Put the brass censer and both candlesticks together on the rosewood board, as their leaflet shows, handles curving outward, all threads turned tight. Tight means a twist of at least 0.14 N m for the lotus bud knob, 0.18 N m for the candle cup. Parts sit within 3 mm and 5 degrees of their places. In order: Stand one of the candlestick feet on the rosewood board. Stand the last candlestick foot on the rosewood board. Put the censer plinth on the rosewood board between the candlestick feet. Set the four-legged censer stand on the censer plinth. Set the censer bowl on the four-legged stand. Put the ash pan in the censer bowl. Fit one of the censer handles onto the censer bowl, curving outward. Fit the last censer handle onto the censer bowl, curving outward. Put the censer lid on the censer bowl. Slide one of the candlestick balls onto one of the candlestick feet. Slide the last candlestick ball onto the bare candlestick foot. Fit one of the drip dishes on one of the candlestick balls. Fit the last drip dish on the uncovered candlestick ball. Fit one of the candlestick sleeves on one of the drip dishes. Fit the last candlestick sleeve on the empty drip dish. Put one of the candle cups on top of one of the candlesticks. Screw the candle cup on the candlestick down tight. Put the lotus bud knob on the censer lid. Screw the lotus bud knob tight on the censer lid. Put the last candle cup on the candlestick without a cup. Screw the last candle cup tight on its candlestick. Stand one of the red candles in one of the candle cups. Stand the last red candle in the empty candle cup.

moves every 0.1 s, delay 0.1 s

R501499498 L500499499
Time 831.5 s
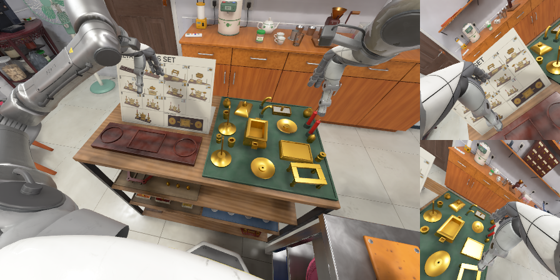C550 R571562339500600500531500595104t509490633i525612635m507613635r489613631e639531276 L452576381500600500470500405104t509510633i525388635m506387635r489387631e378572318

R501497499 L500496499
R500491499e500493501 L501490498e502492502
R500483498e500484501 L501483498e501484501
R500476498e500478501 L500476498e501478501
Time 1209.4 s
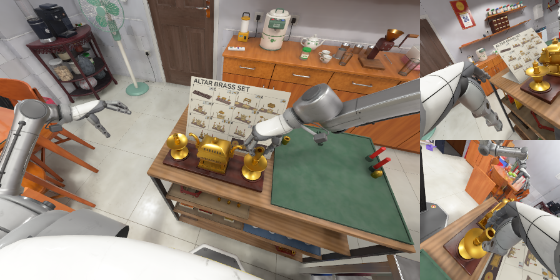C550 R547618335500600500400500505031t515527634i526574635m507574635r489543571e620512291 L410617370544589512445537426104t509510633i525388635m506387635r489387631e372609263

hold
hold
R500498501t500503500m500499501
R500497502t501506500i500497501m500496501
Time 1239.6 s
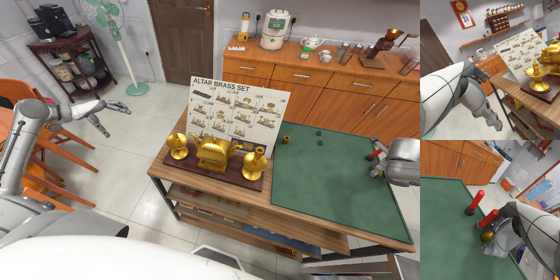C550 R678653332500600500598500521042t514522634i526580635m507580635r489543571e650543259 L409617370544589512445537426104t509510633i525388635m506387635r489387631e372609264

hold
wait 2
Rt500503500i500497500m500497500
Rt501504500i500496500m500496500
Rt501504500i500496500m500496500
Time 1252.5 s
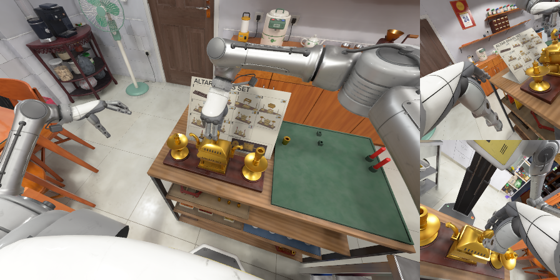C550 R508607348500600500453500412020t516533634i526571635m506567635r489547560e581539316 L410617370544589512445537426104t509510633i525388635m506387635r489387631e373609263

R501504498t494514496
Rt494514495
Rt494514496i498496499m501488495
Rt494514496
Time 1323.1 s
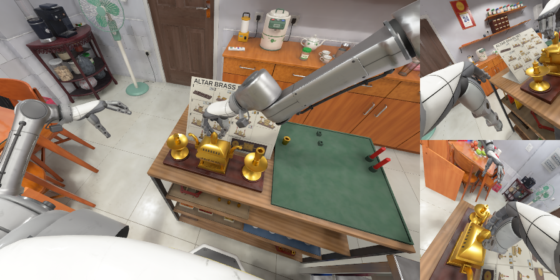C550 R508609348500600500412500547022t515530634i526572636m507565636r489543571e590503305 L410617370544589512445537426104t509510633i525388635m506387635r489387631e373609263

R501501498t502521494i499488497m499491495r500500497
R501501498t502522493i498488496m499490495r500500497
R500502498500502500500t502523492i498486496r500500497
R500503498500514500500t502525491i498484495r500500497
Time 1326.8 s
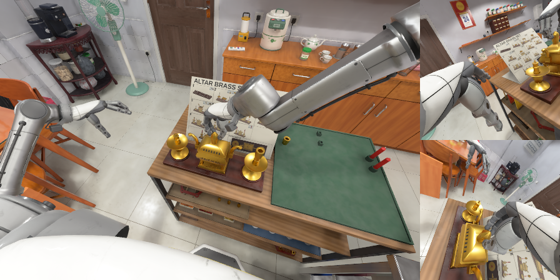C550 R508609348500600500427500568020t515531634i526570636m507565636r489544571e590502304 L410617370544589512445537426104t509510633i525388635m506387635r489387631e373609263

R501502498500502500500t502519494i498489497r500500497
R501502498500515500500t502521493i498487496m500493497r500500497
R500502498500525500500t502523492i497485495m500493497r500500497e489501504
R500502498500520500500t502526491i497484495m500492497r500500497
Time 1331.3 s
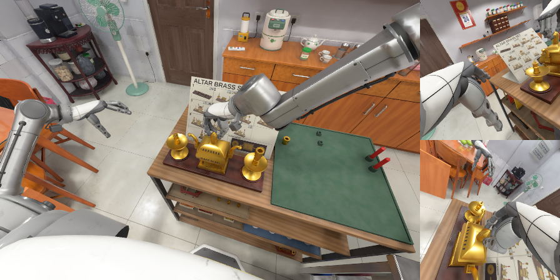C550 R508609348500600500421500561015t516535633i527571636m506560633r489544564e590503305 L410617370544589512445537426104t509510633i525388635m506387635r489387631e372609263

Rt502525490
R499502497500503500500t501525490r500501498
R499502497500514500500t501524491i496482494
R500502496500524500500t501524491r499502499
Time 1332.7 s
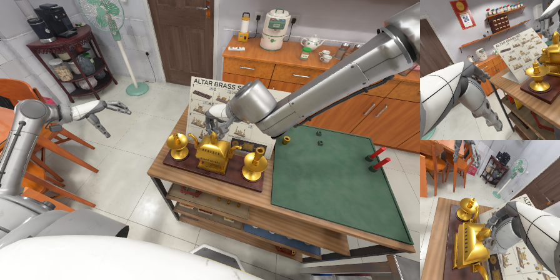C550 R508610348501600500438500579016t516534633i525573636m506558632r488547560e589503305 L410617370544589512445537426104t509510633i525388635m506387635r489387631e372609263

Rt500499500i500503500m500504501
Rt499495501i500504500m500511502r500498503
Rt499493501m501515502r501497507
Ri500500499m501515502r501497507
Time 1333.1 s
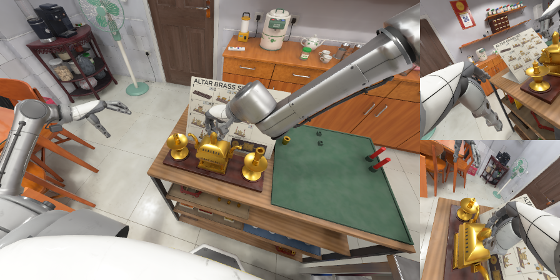C550 R508610347501600500438500579022t516532633i525576636m506564633r488547561e589503305 L410617370544589512445537426104t509510633i525388635m506387635r489387631e372609263

R500499499500497500500t500498501i500498500m501507501r500499506
R500499500500483500500i500497500m500500501r500500504
R500499500500468501500m500497500r500500503
R500499500500461501500i500499500r500500502
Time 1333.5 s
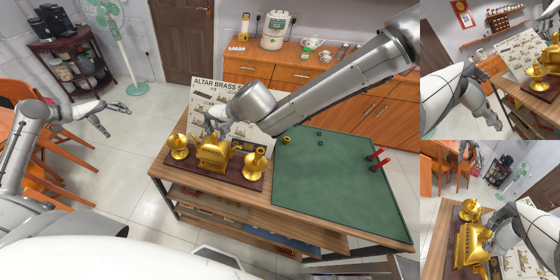C550 R508610348501600500430500572033t515527634i525575636m507577635r489544569e590503305 L410617370544589512445538426104t509510633i525388635m506387635r489387631e373609263

R501499499500461500500
R500499499500475500500
R500499499499491500500
hold
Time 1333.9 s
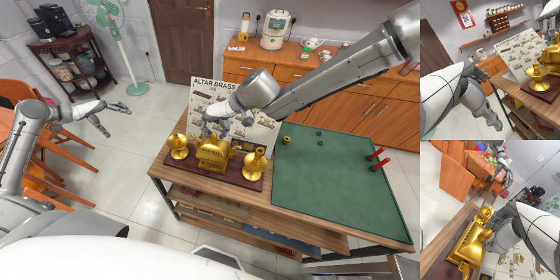C550 R507610348500600501405500530031t515527634i525574636m507574635r489544571e589504305 L410617370544589512445537426104t509510633i525388635m506387635r489387631e372609263

hold
hold
hold
R501497498t500502500i500498500m500498500
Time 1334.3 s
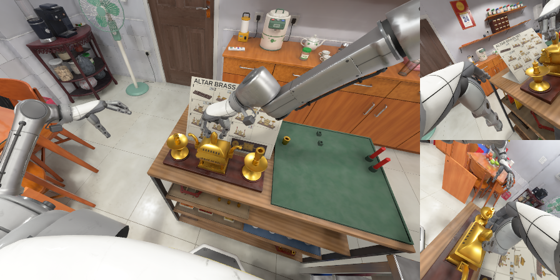C550 R507610348500600500404500529031t515527634i525574636m507574635r489544571e588504306 L410617370544589512445538426104t509510633i525388635m506387635r489387631e373609263

R500495498t501505500i500495500m500495500
R500495498t501505500i500494500
Rt501505500i500499500m500495500
Rt500501500m500495500
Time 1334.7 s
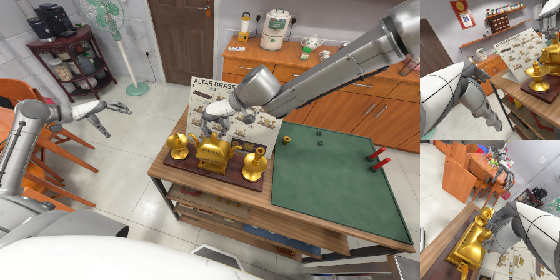C550 R507609348500600500404500529024t515531634i526572636m507570635r489544571e588503305 L410617370544589512445538426104t509510633i525388635m506387635r489387631e373609263

Ri500501499m500495500
R501500498t501505499i500495499m500498499
R501501498t502516496i499490498m500494497r500500498
R501502498t502522493i498488497m499491496r500500497
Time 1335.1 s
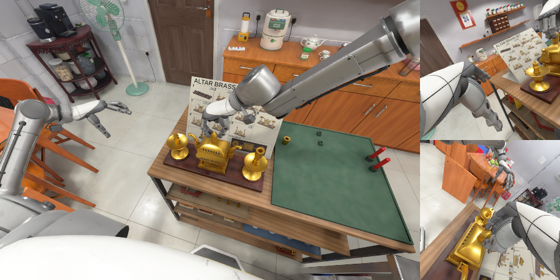C550 R507609348500600500404500530021t515532635i526571636m507567635r489544571e588502305 L410617370544589512445537426104t509510633i525388635m506387635r489387631e373609263

R501502498500502500500t502524492i498488497m499490496r500500497
R502502498500514500500t502525491i498486496m499490496r500500497
R502502498500525500500t503528489i498484495m500489495r500500497
R502502498500520500500t503527489r500500497
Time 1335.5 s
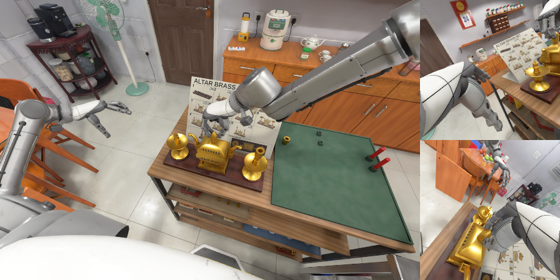C550 R508609348500600500409500542017t516534634i527571636m506564634r489544567e589503305 L410617370544589512445538426104t509510633i525388635m506387635r489387631e373609263

Rt503527489m500494497r500501497
R500502497t502526490i496482494m500496498r500501497
Rt502526490r500501497
Rt502526490m500497499r500501497
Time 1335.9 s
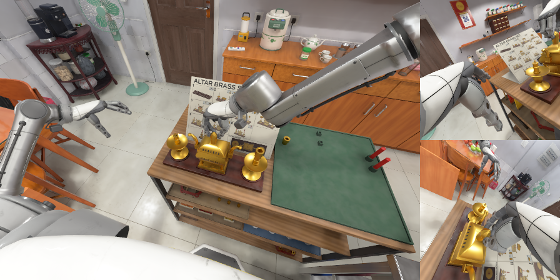C550 R508609348500600500415500552015t516536634i527572636m506561633r489545562e590503304 L410617370544589512445537426104t509510633i525388635m506387635r489387631e372609263

Rt502526490i496481494
R499503496500502500500t502526490r500501499
R500503496500507500500t502526490
R500503496500512500500t502526490
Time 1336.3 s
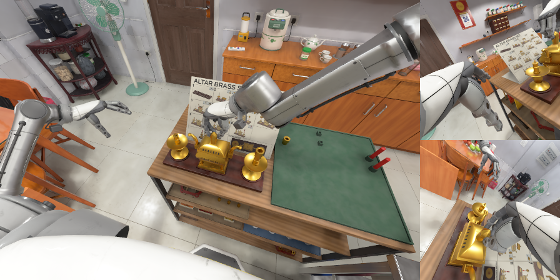C550 R508609348500600500417500556015t516536634i527572636m506561633r489546560e591503304 L410617370544589512445537426104t509510633i525388635m506387635r489387631e372609263

R500503497500510500500t502526490m500497499
Rt502526490
Rt502525490m500498500
Rt502525490i496480493m500499500
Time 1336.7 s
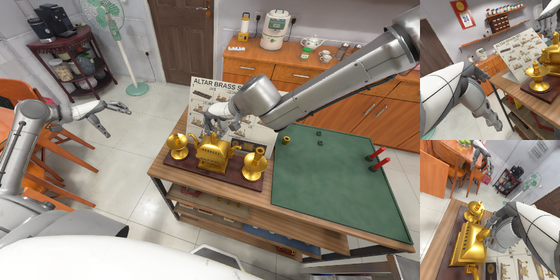C550 R508609348500600501422500563015t516535634i527572636m506560633r489546560e591503305 L410617370544589512445537426104t509510633i525388635m506387635r489387631e372609263

Rt501519493i497485495
Rt500507498i499495499
Rt500499500i500501500m500501500
hold
R499502496t500499500i500501500m500502500
hold
Rt500498500i500503500m500505501
Rt499495500i499504500m501512503r500499503
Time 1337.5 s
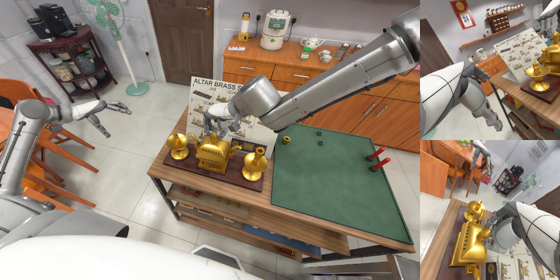C550 R508609348500600500422500563019t516533634i527574636m506561631r489546560e591504304 L410617370544589512445537426104t509510633i525388635m506387635r489387631e372609263

Rt499494500i499503500m501515504r500499506
Rt499496500i499500499m501514503r500499506
Ri499498499m500505501r500499506
Ri500497499m500499500r500499505
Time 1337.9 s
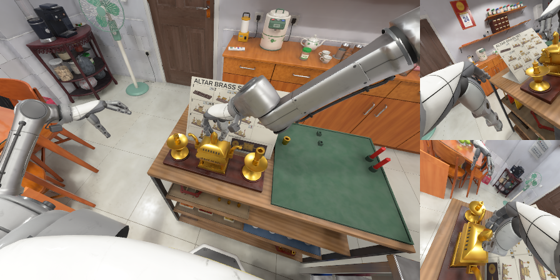C550 R508610347500600500422500563033t515527634i526576635m507577635r489545566e591504305 L410617370544589512445538426104t509510633i525388635m506387635r489387631e373609263

Ri500498500r500499504
hold
hold
R500497499t500502500i500498500m500497500
R500495499t501504500i500496500m500495500
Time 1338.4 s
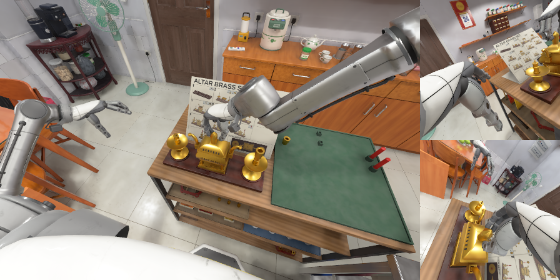C550 R508610347500600500422500563031t515527634i526574635m507574635r489544571e591504305 L410617370544589512445537426104t509510633i525388635m506387635r489387631e373609263

R500496499i500496500
Rt501503500i500498500m500495500
Rt500503500i500501500m500495500
Rt500503500m500495500
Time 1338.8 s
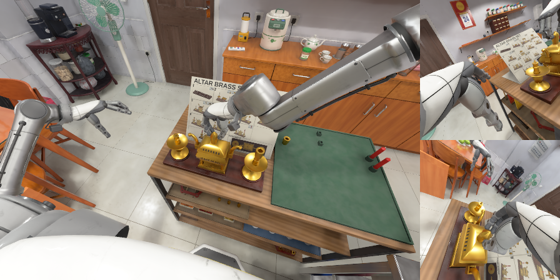C550 R508609348500600500422500563023t515531634i526571636m507569635r489544571e591503304 L410617370544589512445538426104t509510633i525388635m506387635r489387631e373609263

R501500499t500503500m500495500
Rt500504499i499496499m500498499
R500502498t501511497i499492498m500495497r500500497
R501503498500502500500t502519494i498489498m499492496e496502502
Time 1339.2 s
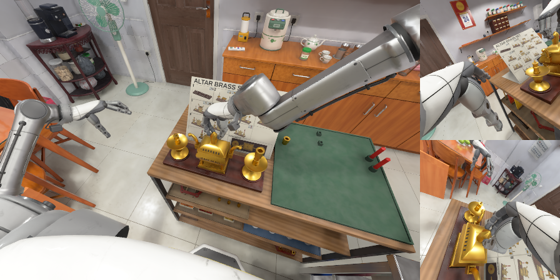C550 R508609348500600500422500563020t516532634i526571635m507565635r489544571e591503305 L410617370544589512445538426104t509510633i525388635m506387635r489387631e373609263

R501502498500514500500t502521493i499490497m499491496r500500497e494500502
R501502498500525500500t502523492i498488497m499491496r500500497
R501502497500520500500t502525491i498487496m500492496r500500497
Rt502525490i497486495m500496498r500500497
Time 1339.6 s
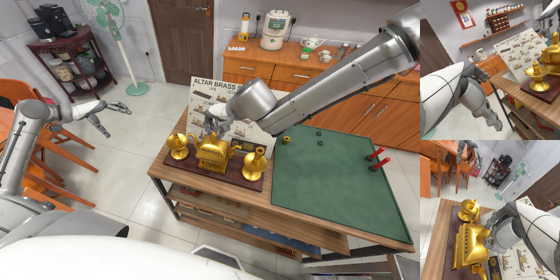C550 R508609348500600500438500579014t516535633i526571635m506559632r489544567e589503305 L410617370544589512445538426104t509510633i525388635m506387635r489387631e372609264

Rt502524491i497484495m500500501r500501497
Rt501523491r500501497
Rt501517494i498487496r500500498
Rt500506498i500496499m500500499r500499501
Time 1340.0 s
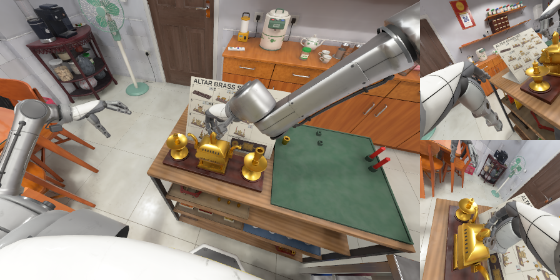C550 R508609348500600500441500581013t516536633i525572635m506558632r489545563e589503305 L410617370544589512445537426104t509510633i525388635m506387635r489387631e372609264

Rt500499500i501500500r500499502
Ri500501500m500501500
Ri500501500
Rt500501500i500501500m500502501
Rt500499500i500503500m500505501
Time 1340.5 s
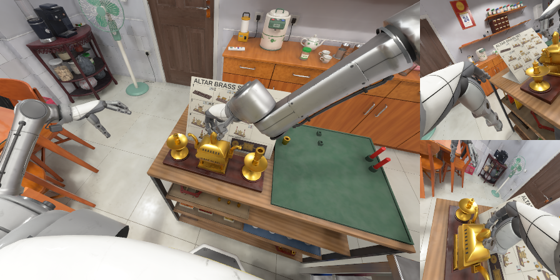C550 R508609348500600500441500581017t516533633i526573636m506558631r489544565e589503305 L410617370544589512445537426104t509510633i525388635m506387635r489387631e372609263

Rt500497500i500504500m500507501
Rt500497499i500503500m501507501
Ri500500499
R500499498500498500500t500500499i500498500
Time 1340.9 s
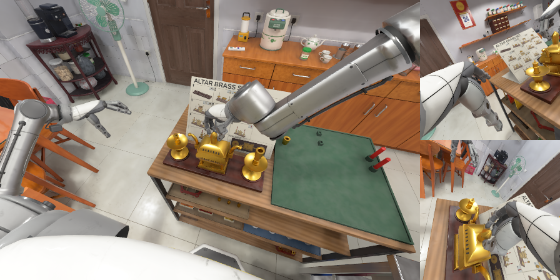C550 R508609348500600500441500581025t515530633i526577636m506565632r489544565e589503305 L410617370544589512445537426104t509510633i525388635m506387635r489387631e372609263

R500499499500483500500t500501500i500497500
R500499499500468500500
R500500500500460500500i500499500m500499500
R500499500500461501500m499498499
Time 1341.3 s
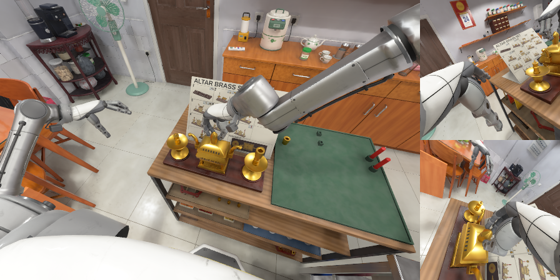C550 R507610348501600500419501559024t515530633i526574635m507567632r489544565e590503305 L410617370544589512445538426104t509510633i525388635m506387635r489387631e372609263

R500499499500476501500m499498499
R501499498500491500500m500497499
hold
Rm500497500
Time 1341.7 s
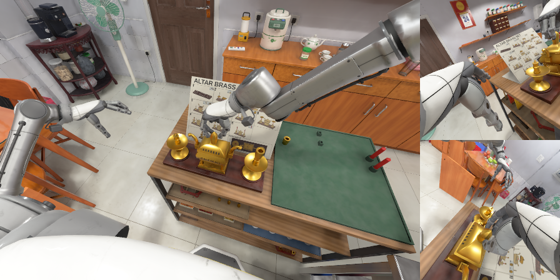C550 R507610348501600501405500532023t515530633i526574635m506565632r489544565e589503305 L410617370544589512445537426104t509510633i525388635m506387635r489387631e373609263

hold
hold
R500497497t500500501i500497500m501505503r500500507
R500496497t499497501i500495500m501506503
R500496497
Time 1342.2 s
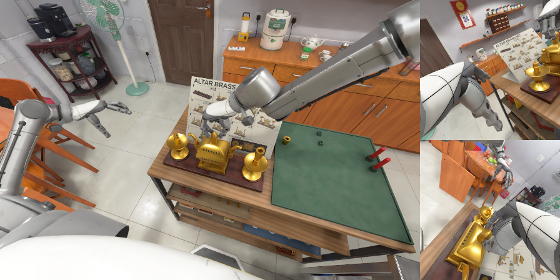C550 R507609348500600500405500532023t515530633i526573635m506565633r489543566e589503305 L410617370544589512445537426104t509510633i525388635m506387635r489387631e373609263

Ri499495500
Rt500506499i499497499m500497499
Rt501517496i498493498m500492497r500500497
R501500499t503526492i498489496m499487495
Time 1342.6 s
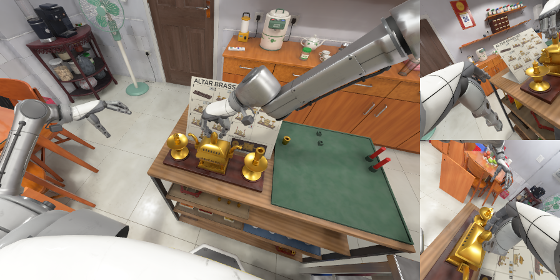C550 R507608347500600500405500532025t515529634i526569636m507570635r489544571e588502305 L410617370544589512445538426104t509510633i525388635m506387635r489387631e373609263

R501500499t501519495i499491497m500493497r500500497
R501502499t501517495i499490497m500494498r500500497
R501503499500503500500t501520494i498488496m500494498r500500497
R501503498500515500500t502522492i498487496m500492497r500500497
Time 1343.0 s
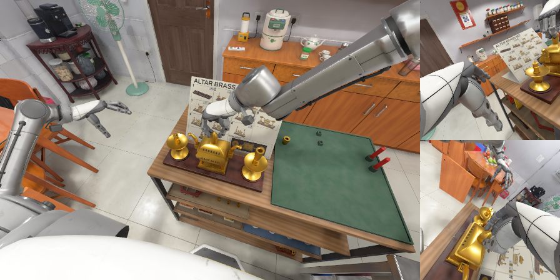C550 R507609348500600501405500532018t516532633i526569635m507565634r489544568e588502305 L410617370544589512445538426104t509510633i525388635m506387635r489387631e372609263

R501503498500525500500t502525491i498486495m499491496r500501497
R502503498500520500500t502525491r500501497
Rt502525491i497487496r500501497
Rt502524491r500501497
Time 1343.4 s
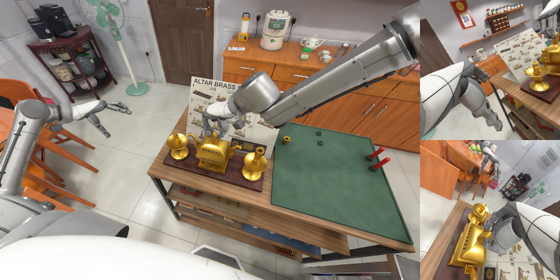C550 R507609348500600500416500554017t516533633i527568635m506565634r489544564e590503305 L410617370544589512445538426104t509510633i525388635m506387635r489387631e372609264

Rt502524492
R501503499500502500500t502524491r500501498
R501503499500508500500t501524491i496486495r500501499e498502502
R501503499500513500500t501524491
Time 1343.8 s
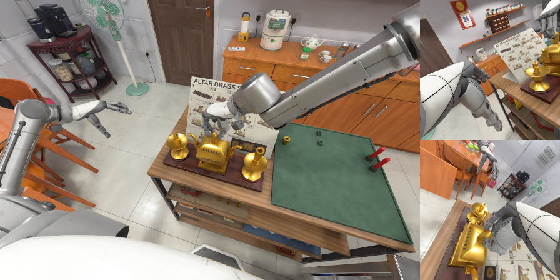C550 R507609348500600500417500556017t516533633i527568635m506565633r489546560e590503305 L410617370544589512445538426104t509510633i525388635m506387635r489387631e372609264

R501503498500510500500t501524491
Rt501524491
Rt501524491m501492497
Rt501524491
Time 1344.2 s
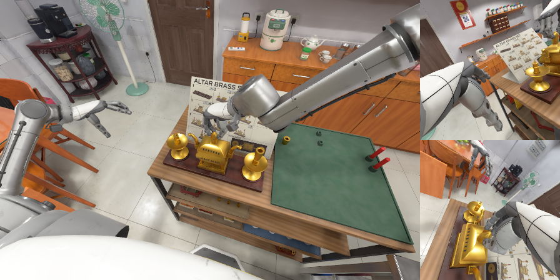C550 R507609348500600501424500565017t516533633i526568635m506564633r489546560e590503305 L410617370544589512445538426104t509510633i525388635m506387635r489387631e373609264

Rt501519494i498489497m500495498
Rt500506498i499496499m499498499
Rt500499500i500501500m499500500
Rm500501500
Ri500501500
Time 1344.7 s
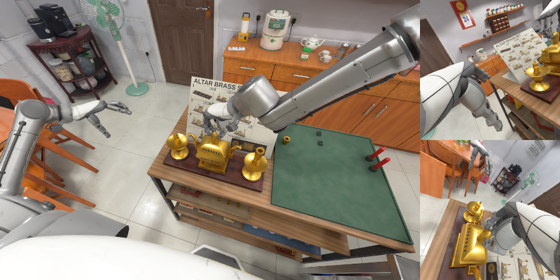C550 R507609348500600501424500565020t515531633i526570635m506564633r489546560e591503305 L410617370544589512445538426104t509510633i525388635m506387635r489387631e373609264

Rt500500499m500502500
Rt500498500i500502500m500504500
Rt499495500i500506500m500509501r500499503
Rt499494501i499507500m501511502r500499506
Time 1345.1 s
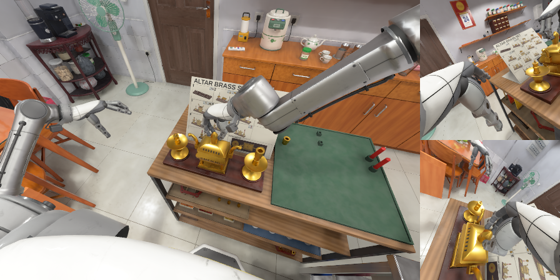C550 R508609347500600500424500565024t515529633i526572635m506568633r489546560e591503305 L410617370544589512445537426104t509510633i525388635m506387635r489387631e373609263

Rt499496501i499503500r500499506
Rt500499501m501503501r500499506
Rr500499505
Rm500499500r500499504
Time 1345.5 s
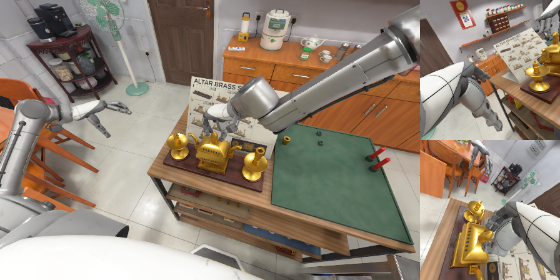C550 R508610347500600500424500565036t514525634i525576635m507577635r489545568e591504305 L410617370544589512445537426104t509510633i525388635m506387635r489387631e373609263

hold
hold
R501504499
R501509499r500500501
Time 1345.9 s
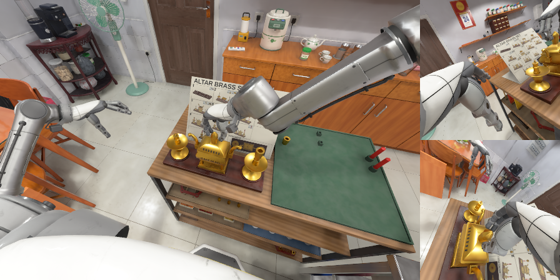C550 R508610347500600500424500565035t514525634i525576635m507576635r489544571e591504305 L410617370544589512445538426104t509510633i525388635m506387635r489387631e373609263

R501512499
R501512499
R501509499
R500504498
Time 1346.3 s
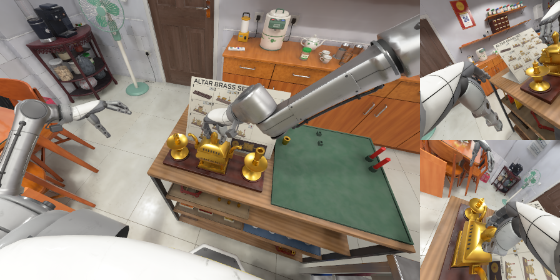C550 R508615347500600500424500565035t514525634i525576635m507576635r489544572e591509307 L410617370544589512445537426104t509510633i525388635m506387635r489387631e373609263

R500501498
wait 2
Rt500502500i500499500m500499500
Rt501506500i500495500m500495500
hold
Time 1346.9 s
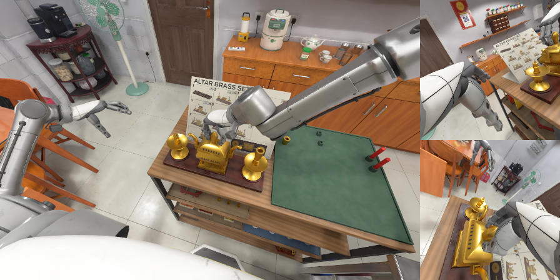C550 R508616347500600500424500565033t515526634i525575635m507576635r489544572e592510307 L410617370544589512445537426104t509510633i525388635m506387635r489387631e373609263

Rt501505500i500495500m500495500
Rt501504500i500495500m500495500
Rt501504500i500495500m500495500
Rt501504500i500495500m500495500
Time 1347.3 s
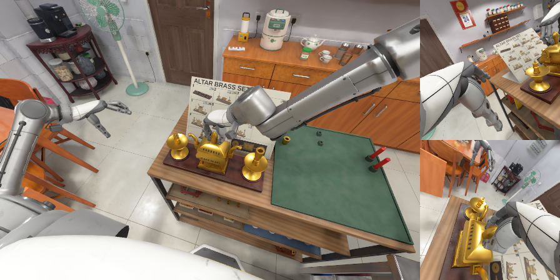C550 R508616347500600500424500565021t516532634i525570635m507570635r489544572e592510307 L410617370544589512445538426104t509510633i525388635m506387635r489387631e373609263

Rt500500499i500499500m500495500
Rt500499500m500495500
Rm500495500
Rt500504499i500496499m500499499
